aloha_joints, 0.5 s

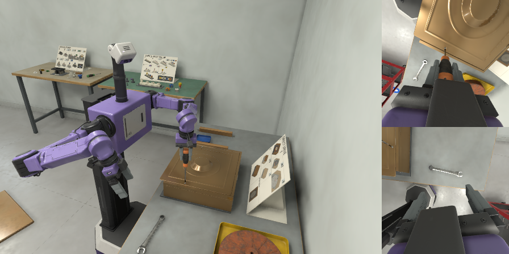R joints 105 108 100 128 -42 -109 33, 378 -408 274, 34 16 -93, 42 -91 0, 94. L joints 96 -6 103 63 -42 -134 -126, 493 -103 256, 0 3 -100, 91 42 1, 30. Torso joints 741. Base. Camera 900 -983 941, -35 81 -47, 91 42 3
[1.674, -0.110, 1.805, 1.096, -0.725, -2.331, -2.198, 0.32, 1.828, 1.879, 1.749, 2.233, -0.728, -1.905, 0.567, 1.00, 0.741, 0.000, 0.000, 0.000]

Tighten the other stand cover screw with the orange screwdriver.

[1.873, -0.076, 1.528, 1.098, -0.573, -2.031, -1.063, 0.00, 1.829, 1.880, 1.750, 2.233, -0.727, -1.906, 0.568, 1.00, 0.741, 0.000, 0.000, 0.000]
